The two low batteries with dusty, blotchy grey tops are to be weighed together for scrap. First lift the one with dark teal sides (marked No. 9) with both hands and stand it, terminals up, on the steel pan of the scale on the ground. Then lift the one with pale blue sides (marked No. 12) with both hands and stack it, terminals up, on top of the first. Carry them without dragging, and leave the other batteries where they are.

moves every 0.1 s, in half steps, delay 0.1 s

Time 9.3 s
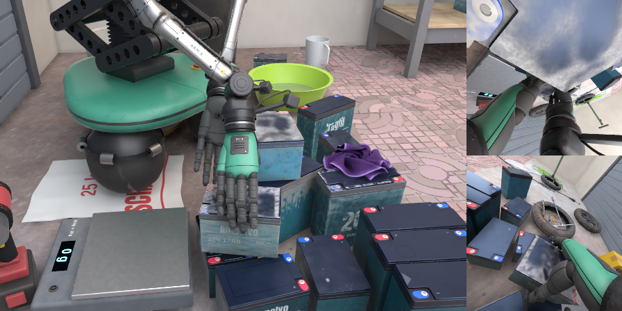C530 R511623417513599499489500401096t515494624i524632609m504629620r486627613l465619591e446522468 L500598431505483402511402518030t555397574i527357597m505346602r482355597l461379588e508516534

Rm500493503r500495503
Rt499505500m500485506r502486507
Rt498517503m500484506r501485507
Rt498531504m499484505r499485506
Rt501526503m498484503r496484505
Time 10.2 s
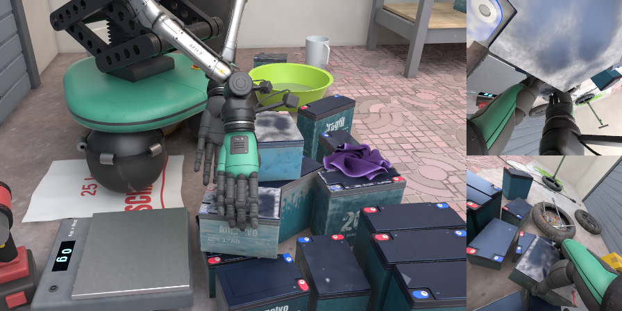C530 R511623417513599498490500400096t513506627i524632609m499615625r481615618l465619591e446522467 L500598431505483402511402518030t555397574i527357597m505346602r482355597l461379588e508516534

R499502502t501526501m502483504r495483504
Rt497526500m503483504
hold
hold
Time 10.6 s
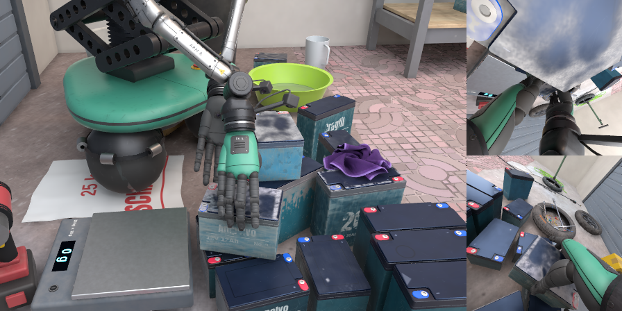C530 R511623417512599498491499400096t514505627i524632609m497616625r477613618l465619591e446522467 L500598431505483402511402518030t555397574i527357597m505346602r482355597l461379588e508516534

L499498494502500501500
R498502503 L499498487504500501500l500501500
R499502504501506498500 L498496482504500501500
L498496482504500501500
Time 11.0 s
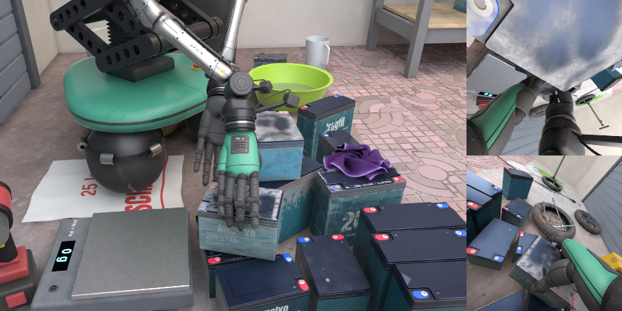C530 R511623417512599498490499400096t515507627i524632609m496616625r476613618l464619591e446522467 L500598430505484401511402516030t555397574i527357597m505346601r482355597l461379588e507515533

R500502507 L498494482503500502500m499502502l499496495
R499502509 L498492482
R500500510 L496490485499500502500m498503504
R500498510t499525500l501499500 L495486487m497503504
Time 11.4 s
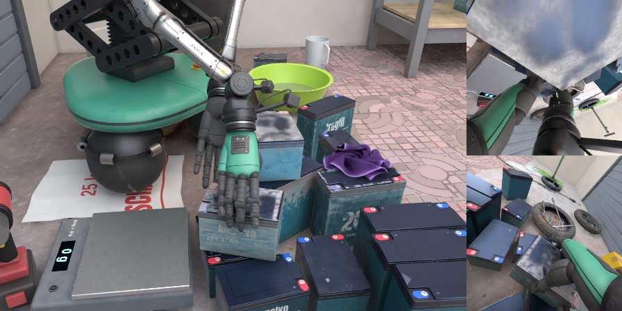C530 R511623417513599498489500401096t514509627i524632609m496617624r476615617l464619591e446522467 L500598427504490401512401511031t555397574i527357597m506344599r482355597l461380589e506513530

R502496511500506500500t498524500 L497486490
R502492514t496524500m504480505 L497484490492498501500m496505506
R504490515t495525499l500503497 L497484490m495506507
R505488513497508500500t494525499 L495482489m495507508
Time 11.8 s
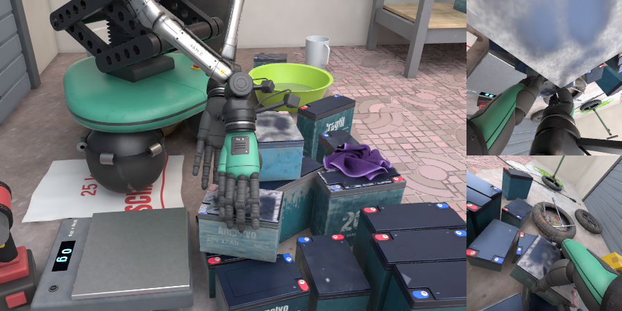C530 R511623416513599499490500401096t513509627i524632609m497619624r476617617l465616593e446522467 L499598425504492400512401509032t555397574i527357597m506343598r482355597l461379588e506513528

R505486513t495526499 L495480489492498501500
R507486515 L494478491490498503500m496508509
R505486513
hold
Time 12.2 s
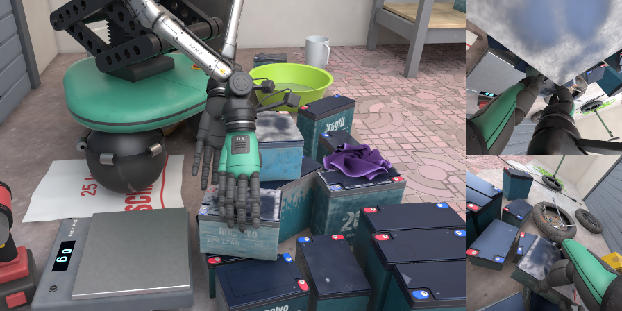C530 R512622417514599499490501401096t507511626i524632609m498619624r477618616l465619591e445522467 L499598424504493400513401507032t555397574i527357597m504342596r482355597l461379588e506512528

Lm497510511
Lm498510512
R506486512 Lm498511513
R506482512494508501500 Lm498512514
R509480511 Lm498513515
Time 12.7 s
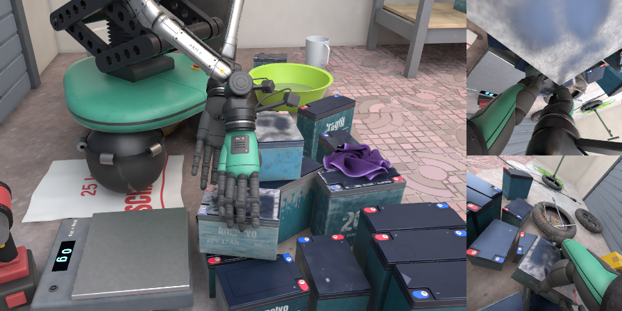C530 R512622417514599499490501401096t507510626i524632609m498619624r477618616l465619591e445522468 L499598424504493400513401508033t555397574i527357597m503342595r482355597l461379588e506512528

R509478511 L496480495488498499500m499514516
R510476510494508501500 L495478494m499515517
R509476509 L495476494487498501500m499516517
R509474509 L495476497m499517518
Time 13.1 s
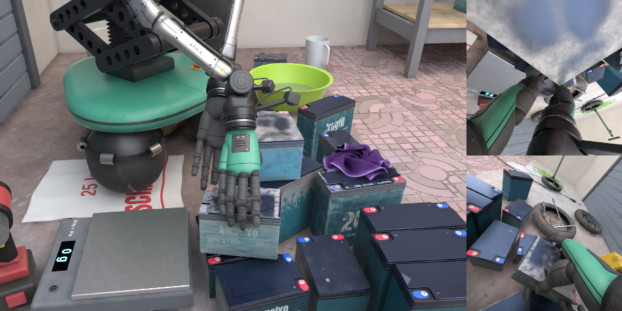C530 R512622417514599498489500401096t505510626i524632609m498619624r477618616l465619591e445522468 L499598424503493400513401508032t555397574i527357597m504342597r482355597l461379588e506512528

R509472509 L495474497483498500500m499517518
R509470509 L496472499m499518518
R509468509 L496470499481498499500
R506474509 L497472500483496500500m499519519
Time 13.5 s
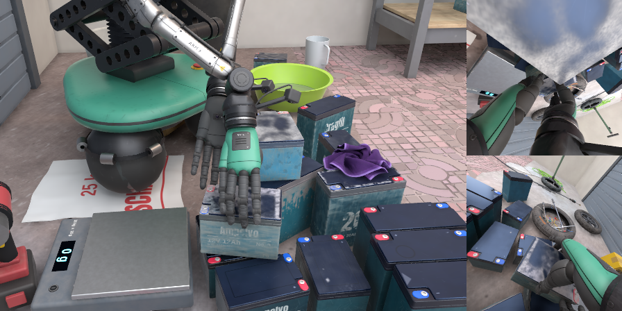C530 R512620417514599498489500401096t505510626i524632609m499618624r476618616l465619591e444522468 L499597425503490401513401510032t555397574i527357597m504343597r482355597l461379588e507513529

L496472495483496500500m499521520
Lm499522521
R507476505 L496474492m500523522l500501500
L497472490487498501500m500524522
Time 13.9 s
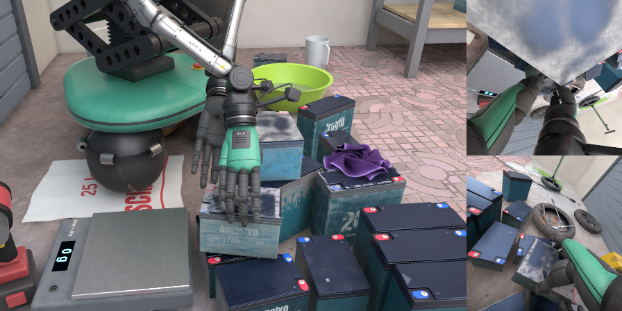C530 R512620417514599498489500401096t505509626i524632609m499618625r476618616l465619591e443522468 L499597426503488401512402512032t555397574i527357597m504343597r482355597l461379588e507514530

Lm500525523
Lm500526523l499496495
Rt510501501l501500500 Lm500527523
Rt513478497 Lm500528524
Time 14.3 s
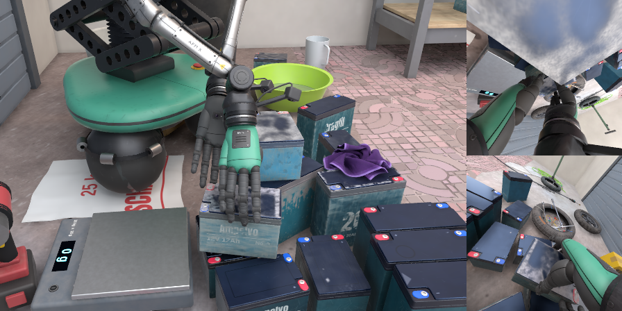C530 R512620417514599498489500401096t505509626i524632609m499618625r476618616l465619591e443522469 L499597426503488401512402512032t555397574i527357597m504343598r482355597l461381590e508514531

Rt514479497 L497474490m500528523
R502492514t514483497l500501499 Lm500527521
Rt500493498m500484503r498489503 Lm501521515
Rt490498498m499487502r498494501 Lm501518513
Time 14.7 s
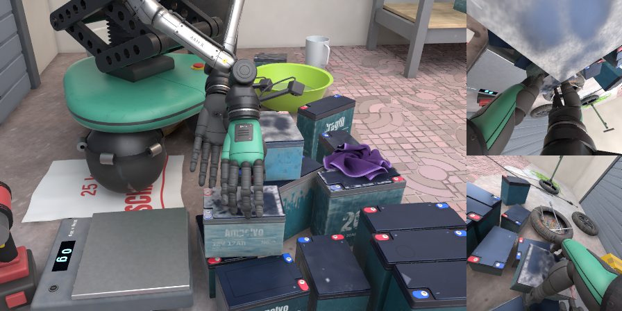C530 R513616417514599495488497401096t522488623i524632609m501609627r475603621l464618592e443522469 L498595426503487401513402514026t555397574i527357597m503355610r482355597l461379588e507514530

Rt487500499m499488502r497497500l501500500 Lm502516512
Rt491501500 Lm502514511
R497506508t496501500 Lm503514510
Rm498488502r497497500 Lm503513509
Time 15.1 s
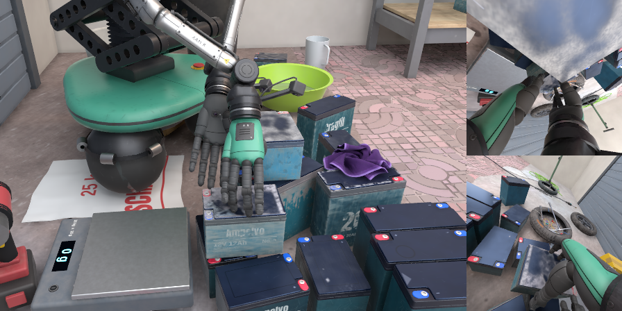C530 R514616417513599494487496401096t509487622i524632609m502609627r474602621l463618592e444522469 L498595426503487401513402514025t555397574i527357597m502357613r482355597l461379588e507514531

Rm498488502 L503484492m504511508
Rm498487502l502501499 Lm505509507
Rm498487502r497498500l502501499 Lm505509506
Rm498486502 Lm506507505
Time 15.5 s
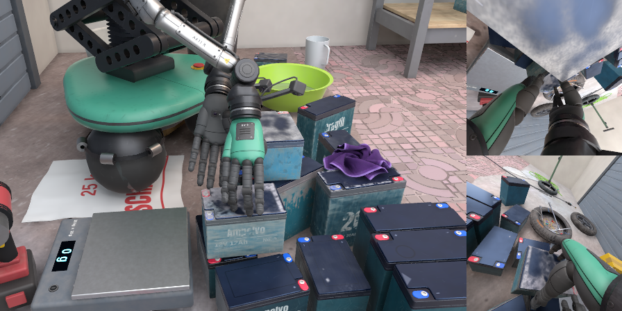C530 R514616417513599494487496401096t508488622i524632609m502607628r473600621l463618592e444522469 L498595426503486401514402514025t555397574i527357597m502356612r482355597l460379588e508514531

Lm506506504
R494508505m498485501r496500500 Lm507506504
Lm507505504
Rt508497499m500514496r497512497 L506490495m507504503
Rt508497500m500516496r496515495 Lm507502502
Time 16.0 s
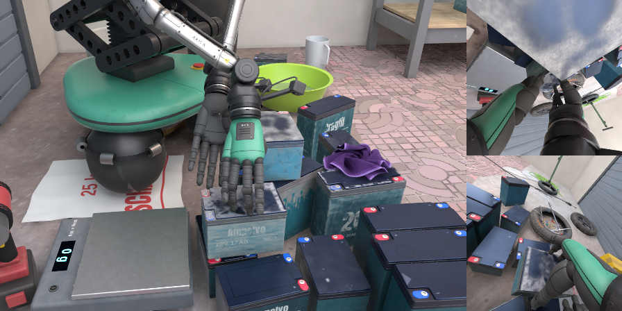C530 R514616417513599494487496401096t508488622i524632609m503605628r473600622l463617592e444522469 L498595425503485401514402515026t555397574i527357597m503355610r482355597l460379588e508514531

Rm499516495r496514495 Lm508501501
Rm498515494r495514493 Lm508500500
Rm499508497r493513492 Lm508500499
Rm500502500r492512491 Lm507499499
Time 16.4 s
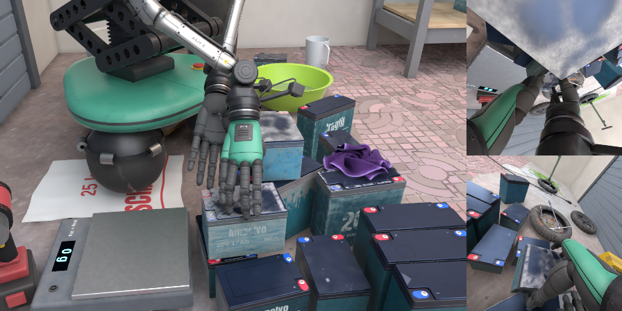C530 R513617418513599495486497401096t515485622i524632609m502623623r471616617l462618592e444522470 L498594425504485401514402516027t555397574i527357597m504353609r482355597l460379588e508514530

Rm501498502r503507497 Lm507498498
Rm502497501r510502501 Lm506497497
Rr511499503 Lm506496496l500501500
Rm501500499r510498502 Lm505496495
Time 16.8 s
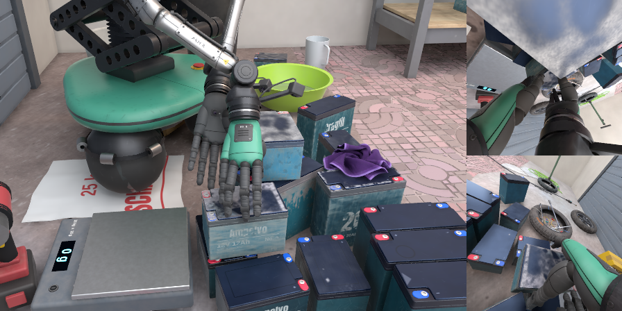C530 R513617418513599496486498401096t516485622i524632609m503625623r474627612l463618592e444522470 L498594425504484401514402517028t555397574i527357597m506351606r482355597l460379588e507514530

Rr507499501 Lm503496495
Lm502497497l499496495
hold
Rr501500500 Lm495501501
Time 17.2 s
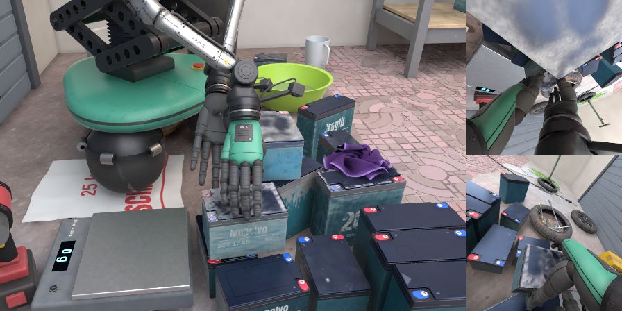C530 R513617418513599496486498401096t516485622i524632609m504625622r484625614l465618592e444522469 L499593425504483402513402518031t555397574i527357597m511345600r482355597l461381590e507514530

R500498500 L499500504m493502502
R500494500 L499500519
R500492500 L501500533
R498494499500494500500e489500492 L502500536497506493500
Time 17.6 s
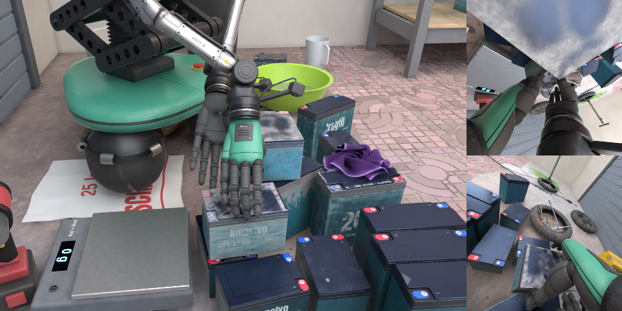C530 R513617418513599496486498401096t516485622i524632609m504625622r485625614l465618592e444522470 L498594426504483402512402518030t555397574i527357597m505346601r482355597l460379588e508515532

R498496499500488500500e484498484 L497500529494514488500
R500496497502486501500 L492504526493516485500
R500498497500486503500e484498481 L493504524493516485500
R500498500500486503500 L493502524493516485500
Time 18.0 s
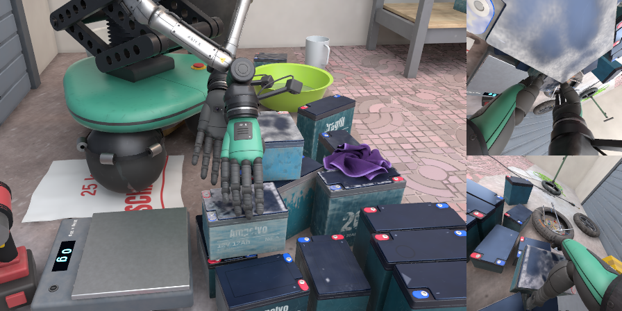C530 R513616417513599497492498400096t516485622i524632609m504625622r485625614l465618592e441522467 L498594432496480402507402520030t555397574i527357597m504346601r482355597l460379588e513517539

R498498499502488501500 L496502524494516484500
R498496499502488501500 L493502524494516484500
R497496498500486500500 L493504524493516485500
R500496497500486500500 L491502523493518485500e508502513
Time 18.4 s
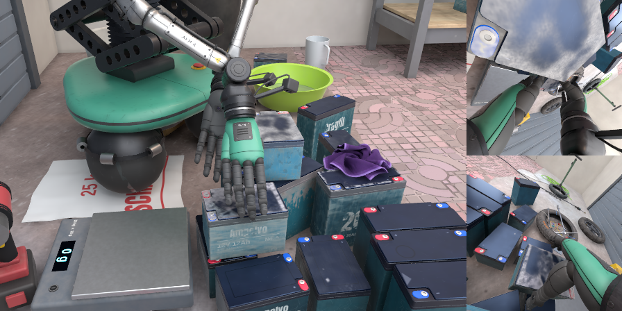C530 R512616417512599499502499400096t516485622i524632609m504625622r485625614l465618592e438522465 L496595438482477404499403524030t555397574i527357597m504346601r482355597l460379588e517518542

R500498497502486501500 L493502524494516484500
R501498498502486501500 L494504525494516484500
R501500498502488501500 L492502521495516487500
R498512499 L498502513496510492500
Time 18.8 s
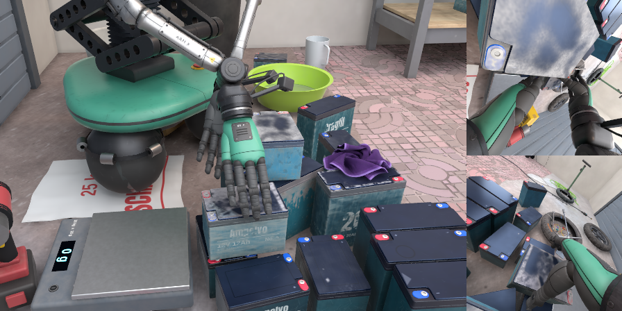C530 R512615417511599501512499401096t516485622i524632609m504625622r485625614l465618592e436522463 L493595443469476408491405529030t555397575i527357597m504346601r482355597l460379588e519519545

R498526499500498500500
R500530500
R500526500 L500498500
R500520500
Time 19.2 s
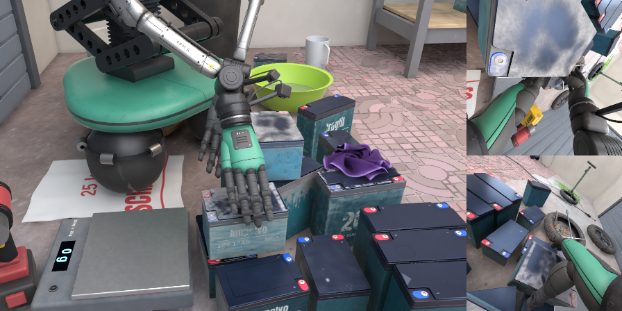C530 R512620417511599502515500401096t516485622i524632609m504625622r485625614l465618592e438521463 L493596444464475410489405531030t555397574i527357597m504346601r482355597l460379588e520518545

R500516500
R500510500
hold
Ll500501500
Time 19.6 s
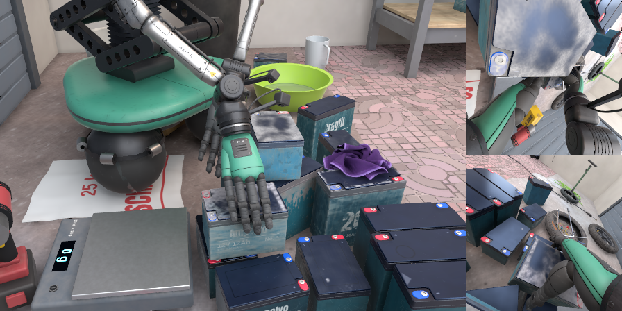C530 R512624417511599502515500401096t516485622i524632609m504625622r485625614l465618592e442521463 L493596444464475410489405531030t555397574i527357597m504346601r482355597l460379588e520518545

hold
Rt499501500m500493502r501493503
Rt499512502m500484505r502485507 Ll499496495
Rt498518503m500484505r501485506
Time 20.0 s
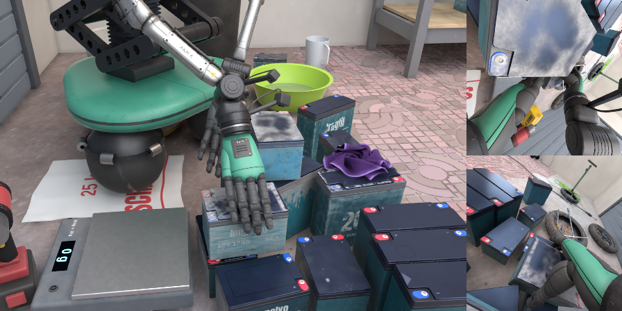C530 R512624417511599502515500401096t516485622i524632609m504624622r485623615l465618592e442521463 L493596444464475410489405531030t555397574i527357597m504346601r482355597l461382591e520518545

Rt497528505m499484504r499485505
Rt501533504m498484503r500498501
Rt508536502m499484502r501490502
Rt511538500m501484502r501484504
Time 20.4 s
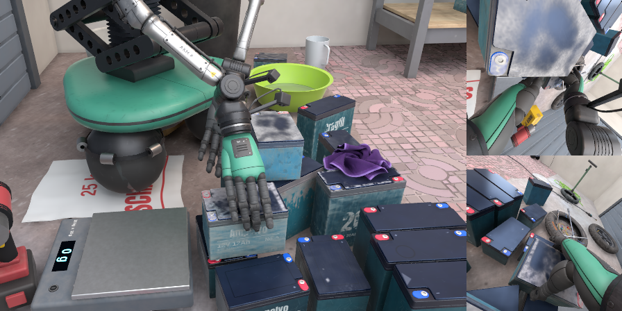C530 R512623417511599502516500401096t512498625i524632609m503610626r486612620l465618592e442521463 L493596444464475410489405531030t555397574i527357597m504346601r482355597l460380588e520518545

Rt508538499
Rt499539497r501486504
R503500500t492540496
Rt487541495m502482503
